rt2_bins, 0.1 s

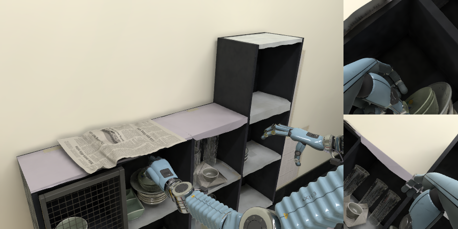R 377 -288 511, 43 0 -90, 90 1 43, 108, tips 17 10 120, 25 170 118, 7 171 118, -11 171 113, -28 167 91. L 704 74 448, 45 -21 -87, -79 36 -50, 45, tips 16 -59 127, 25 -120 127, 6 -119 127, -9 -63 72, -21 -61 62. Camera 122 753 1091, 56 -73 -40, -79 -61 1

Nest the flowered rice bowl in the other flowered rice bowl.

0 128 128 128 128 128 128 0 128 128 128 128 128 128 128 128 128 128 128 128 128 128 128 121 130 134 128 128 128 150 128 128 128 128 128 128 128 128 128 128 128 128 128 128 128
